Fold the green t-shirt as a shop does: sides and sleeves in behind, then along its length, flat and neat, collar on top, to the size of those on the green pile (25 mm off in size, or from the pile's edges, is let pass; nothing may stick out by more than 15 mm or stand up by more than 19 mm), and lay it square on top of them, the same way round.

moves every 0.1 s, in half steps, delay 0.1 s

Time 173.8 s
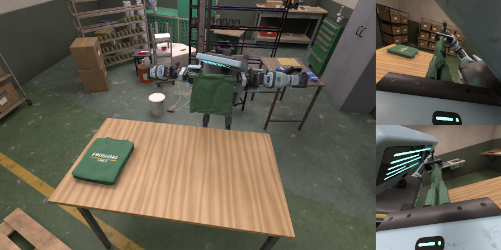C540 R521656564597500476476500403006e430689637 L564657558400500507507500600008e696664562

B506487500
B506485500
B507482500
B509480500
B510478500
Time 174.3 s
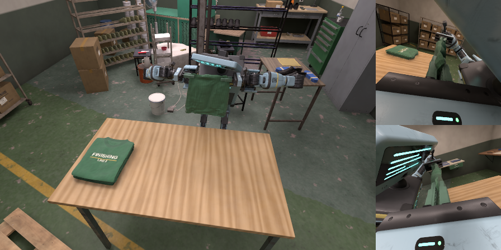C540 R513656562597500476476500403006e422689635 L556656556400500507507500600008e688664560

B511476500
B512474500
B512472500
B513471500
B514469500
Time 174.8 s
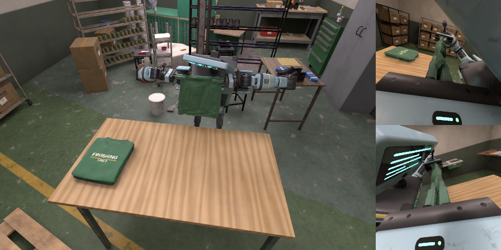C540 R498656557597500476476500403006e408689631 L541657551400500507507500600008e674664555

B514467500
B515466500
B516465500
B516464500
B516463501
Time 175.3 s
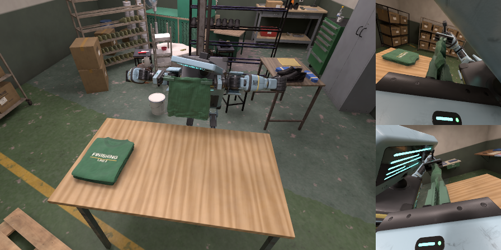C540 R478656552597500476476500403006e389689625 L521657545400500507507500600008e654664550

B517462501
B517462500
B517461500
B517460500
B518460500
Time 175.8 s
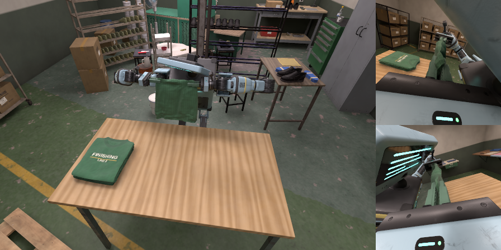C540 R456656545597500477477500403006e366689618 L499657539400500507507500600008e632664544

B518461500
B517461500
B517461500
B517462500
B517463500
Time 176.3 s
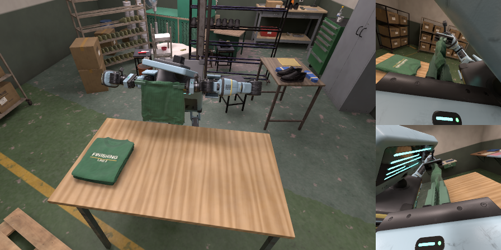C540 R433656539597500476476500403006e343689612 L476657532400500507507500600008e609664537

B516463500
B516464500
B515466500
B515467500
B514468500
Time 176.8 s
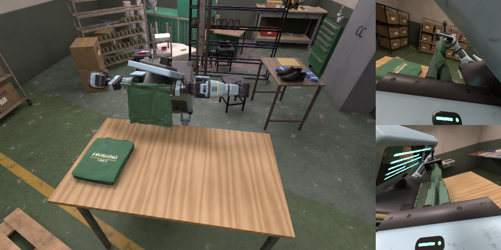C540 R412656532597500476476500403006e322689605 L455657526400500507507500600008e588664531

B513469500
B513471500
B512473500
B511475500
B510477500
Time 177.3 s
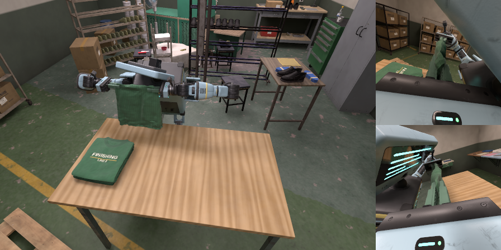C540 R395656527597500476476500403006e305689600 L438657521400500507507500600008e571664526

B509480500
B508482501
B507484501
B506486500
B506488499
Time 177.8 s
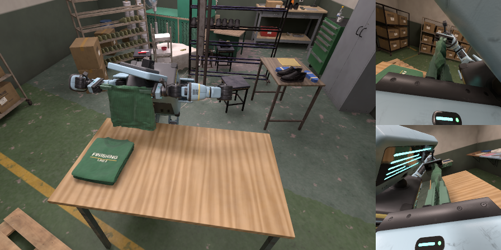C540 R385656524597500477477500403006e293689597 L428657518400500506506500600008e559664523

B505490500
B503493500
B501496500
hold
hold
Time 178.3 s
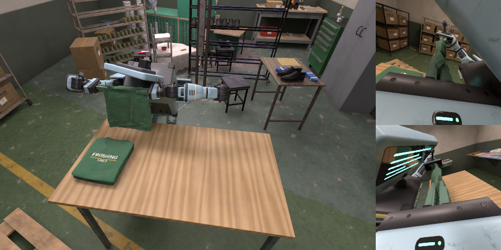C540 R380656523597500477477500403006e288689595 L423657517400500507507500600008e554664521

B501499500
B502497500
B502497500
B501496500
B501495500
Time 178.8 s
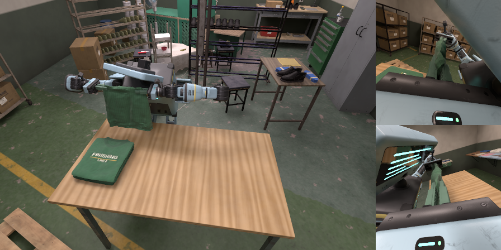C540 R379656522597500477477500403006e287689595 L422657516400500507507500600008e553664521

B502495500
B503495500
B503494500
B503493500
B504492500
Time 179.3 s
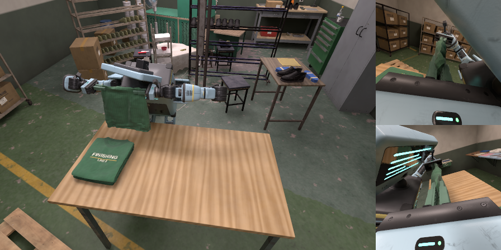C540 R376656522597500477477500403006e284689594 L419657515400500507507500600008e550664520

B504491500
B504491500
B504491500
B504491500
B504491500
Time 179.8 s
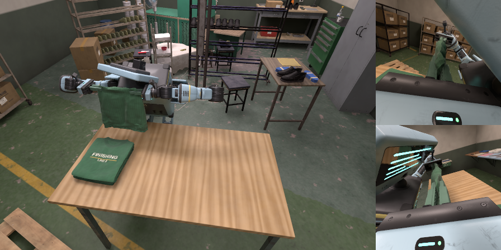C540 R371656520597500477477500403006e279689593 L414657514400500507507500600008e545664518

B504490500
B504490500
B504490500
B504491500
B504491500
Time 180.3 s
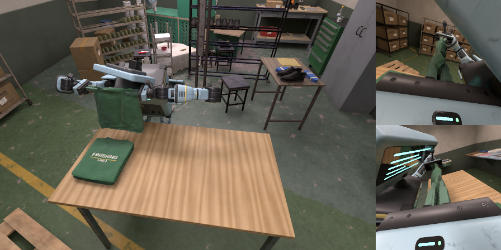C540 R365656519597500477477500403006e274689591 L408657513400500507507500600008e540664517

B504491500
B504491500
B504491500
B504492500
B504492500
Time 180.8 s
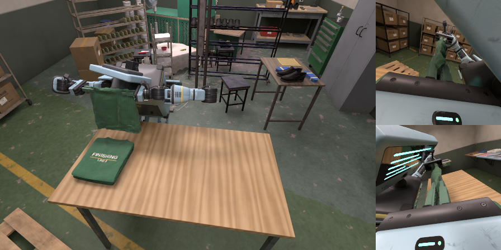C540 R360656517597500477477500403006e269689590 L403657511400500507507500600008e535664515

B503493500
B503494500
B503494500
B502495500
B502496500
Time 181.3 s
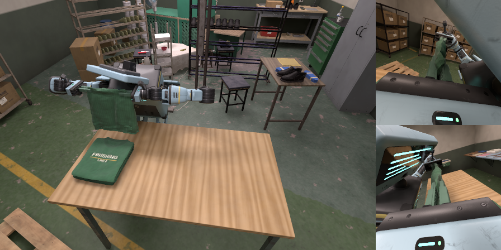C540 R356656516597500477477500403006e265689588 L399657510400500507507500600008e531664514

B501496500
B501497500
hold
B501499500
hold
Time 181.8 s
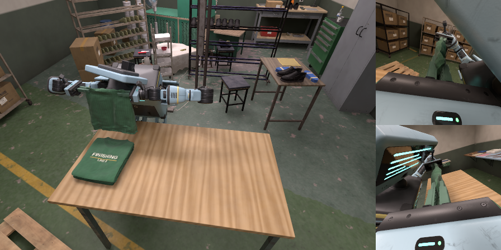C540 R354656515597500477477500403006e263689588 L397657509400500507507500600008e529664513

hold
hold
hold
hold
hold
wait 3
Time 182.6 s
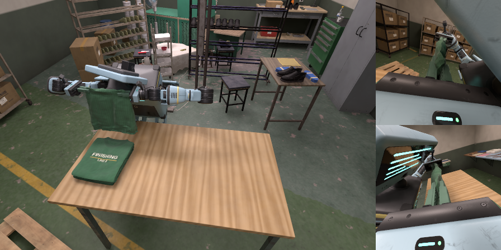C540 R354656515597500477477500403006e263689588 L397657509400500507507500600008e529664513

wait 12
R500506500 L500506500
R498514500 L498514500
R496524499 L498524498
R496532499502500500500 L498530498502500500500
R495540495 L495538495504498499500
R494546491504500497500 L495546493504498499500
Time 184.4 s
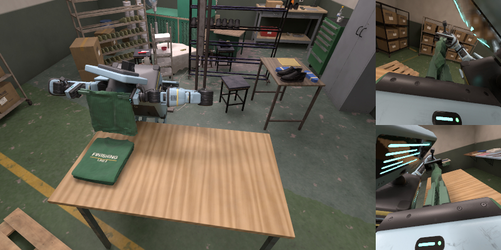C540 R354661515597500477477501403006e263690590 L397661509400500507507499600008e528667512

R494548487506500497500 L494550487506500501500
R493548481508500499500 L492548479508500501500
R491542471512500498500 L492542469512500500500
R489536461516500497500 L491536463514500500500
R490530455516500497500 L490530457516500499500
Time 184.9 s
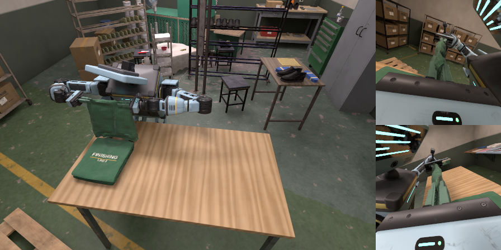C540 R352674511597500477477507403006e263691590 L395674504400500506506492600008e527678506

R490526453516500497500 L492526453518500499500
R490524453517500495500 L492524453518498499500
R492522453517500495500 L492524453516498499500
R492524453516500497500 L492524453516500499500
R492526453516500497500 L494526454518500499500
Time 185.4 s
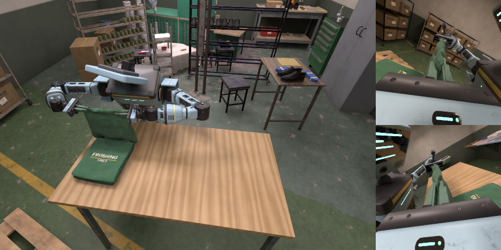C540 R349681498597499477478523405006e262691580 L392681491400500506506477597008e523686502

R492528455516502497500 L494528456518500499500
R492530457516502497500 L494530456516500497500
R492530457516500497500e504500465 L494532456514498498500
R492532457516500497500e506498464 L494532456514498498500
R492532457516500497500 L494532456516500497500
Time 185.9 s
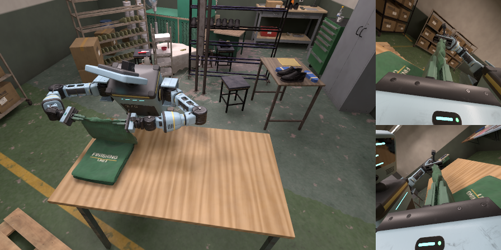C540 R347689485597500477479537410006e263692570 L390689479400501506505463593008e519691498

R492534457516502499500 L495534458516500497500
R493534459514502500500 L495534458515500495500
R495534458514500500500 L494534456515498495500e479500487
R494534456516500499500 L494534456515498495500
R492534457518502501500 L495534458515498495500
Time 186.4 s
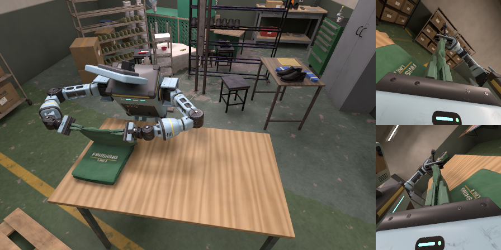C540 R345699473597503477479550416006e266694559 L388699467400503506504450586008e514694495

R493534459518502501500 L495536460515498495500
R493536461518500499500 L495536458517498495500
R493536461520502498500e514500465 L495536458519500495500
R493536461520502500500 L495536460521498494500
R493532463520502500500 L496534464521498494500
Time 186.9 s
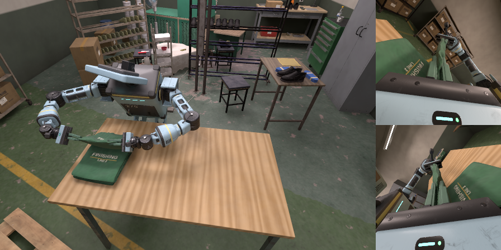C540 R344709462597506477478564426006e270695549 L387708455400507506500437577008e507696491

R496532464520502498500 L496532464519498495500
R494532467522502498500 L496534466519498495500
R494532469522502500500 L497532470521498494500
R495530472520500500500 L497528472521498494500
R495528474520500500500 L497526474519498495500
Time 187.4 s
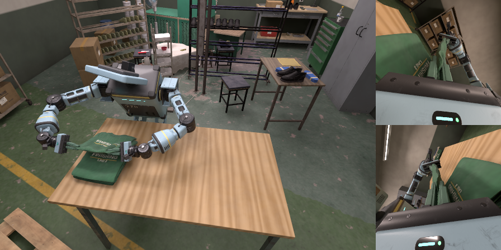C540 R342717452597510477478577440006e274697540 L385718446401511507496423563008e500698488

R496522478518502499500 L498524478515498495500
R497518482514502500500 L499518482513498496500
R498512488510502500500 L498512488510500498500e485494497
R499508492506500501500 L501508492508500499500
L501504496
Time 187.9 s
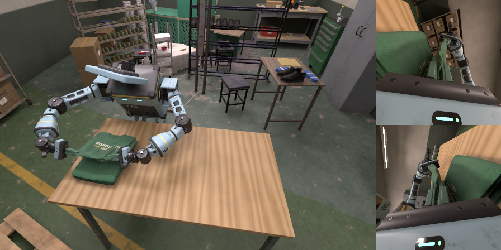C540 R342723447597513479478585452006e279698534 L384723441401513507492415552008e495698487

R500504500502500500500
L500500500
hold
hold
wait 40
R497504494504500499500 L499504496504500499500
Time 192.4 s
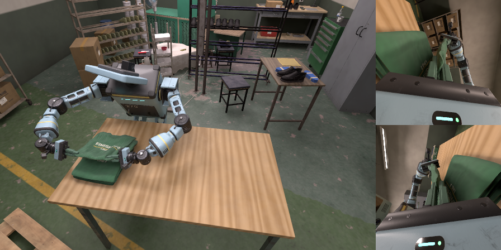C540 R341724446597514479478586454006e279698533 L384724440401514508492414551008e494698487

R496508489508502499500 L500510490508500499500
R497516482512502500500 L499516482511498496500
R496522478516502499500 L500520478515498495500
R495526474520502498500 L499524474518498497500
R495528470522502498500 L499530470522498496500
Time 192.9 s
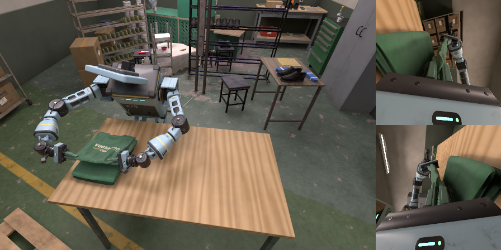C540 R341727443597515479478589461006e282699530 L384727437402515508490411543008e490699486

R495528470524502498500 L497530470523498494500
R495530472524502500500 L497530470523496494500
R496530476522502500500 L497530470521496494500
R496528476522504500500 L497530472521498492500
R494526479522504500500 L498526476519498493500
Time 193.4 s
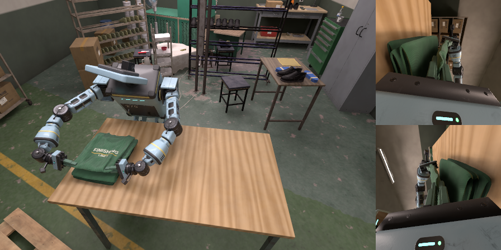C540 R340736435596519481478596484006e292704520 L383736428402518510484404522008e479703484

R495524485518502499500 L498522480517498495500
R498518490512500500500 L500516486513498496500
R499510494508500501500 L501510492508498497500
L501504496
L500502498502498500500
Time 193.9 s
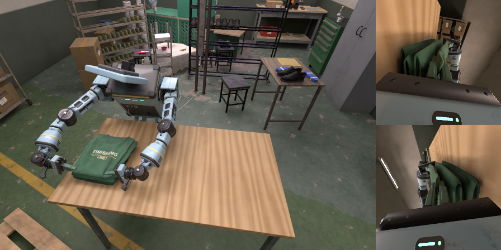C540 R339740431596521482478598496006e301708514 L383740424403521511480403510008e469707484

hold
hold
R500500500502500500500
hold
hold
hold
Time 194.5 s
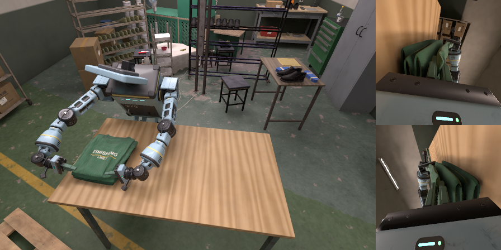C540 R339740431596521482478598497006e301708514 L382741424403521511480402510008e469707484

R498502498
R497504496502502500500 L501504496502500500500
R499508494504502499500 L501506494504500499500
R499508492506500501500 L501508492506500499500
R499508492506500501500 L503506491506500499500
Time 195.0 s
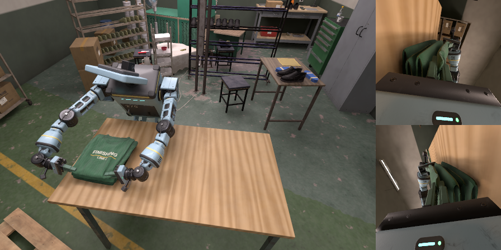C540 R339741431596521482479598498006e303709513 L382741423403521511480402508008e467708484

L501504496
hold
hold
R500500500
hold
hold
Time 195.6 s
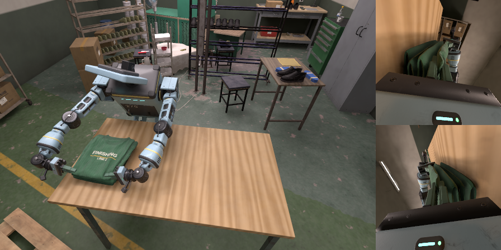C540 R339742430596522482478598501006e308711511 L382742422403521512480402506008e463710485

R500494500500500498514 L500494498500500500513
R502486500502500498527 L498488498500500500526
R502484500502500500500 L498486500
R504486499500500502515 L498486500500500500517
R502488500 L496488501
R500492500500500500500 L498492500
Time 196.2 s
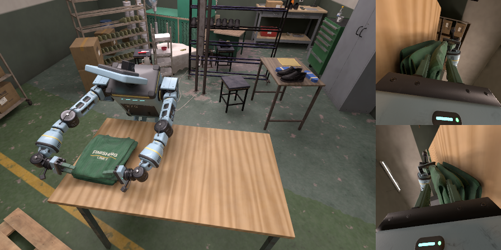C540 R339739429596521482479598501040e305708512 L382739422403521512480402506040e464708485

R496496501 L504496501500498500500
R492498501500504500500 L510498500500496500500
R484498503500506500500 L518500497500494500500
R476498504500508500500 L522500496500492500500
R474500505500508500500 L526498497500492500500
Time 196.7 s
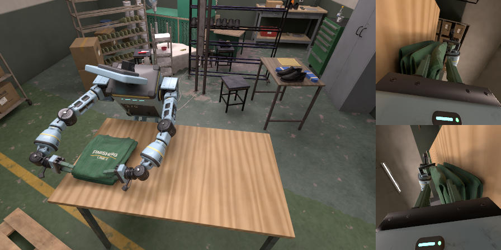C540 R338738430596521480479598502040e301707514 L384738422403521509480402506040e470706484

R470498505500508500500 L530498497500492500500
R469498506500510500500 L532498496500490500500
R467496506500510500500e469486522 L532498496500490500500
R469496508500508500500e477488516 L532496498500492500500e539484501
R469496508500506500500e480494516 L532496498500494500500
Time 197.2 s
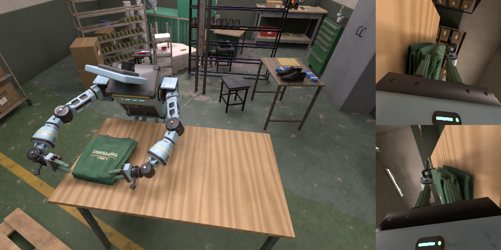C540 R329738431593521472479598503040e292704520 L392738421402521500479402504040e483703485

R469492508496504503500e482490515 L532492498498496498500
R469486510493504505503 L533488500493498495503
R472480513490500510500 L533480504486500492500
R473478517486498515500 L532476508482502491500
R473474519481496518500 L530474511478504490503
